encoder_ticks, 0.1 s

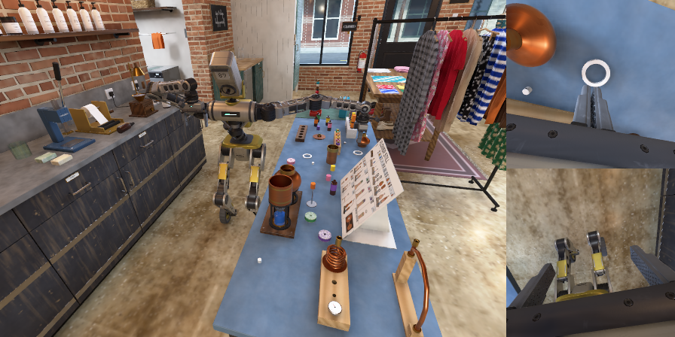R joints 134 41 -95 114 -50 98 -106, 315 -134 281, 0 0 -100, 0 -100 0, 110. L joints 73 117 -89 40 -74 86 12, -18 783 87, 0 1 -100, 100 -1 0, 3. Torso joints 299. Base. Camera 1490 463 751, -83 -20 -51, -21 98 -4
3568,2516,968,3343,1476,3167,846,110,2883,3381,1033,2504,1202,3030,2182,3,299,0,0,2048

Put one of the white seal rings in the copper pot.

3568,2516,968,3343,1476,3167,846,110,2894,3373,1016,2498,1204,3021,2182,7,299,0,0,2048
